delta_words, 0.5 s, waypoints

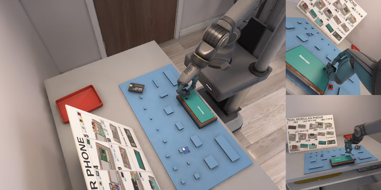R 134 604 443, 5 99 -11, -89 0 -45, 4, tips 14 27 91, 16 50 92, 5 37 53. Base. Camera 1490, -3 81 59, 100 4 0

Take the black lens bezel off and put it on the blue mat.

R left 14 near 9 cw 1 close 4t501509495i501491495m500501499 B500500500
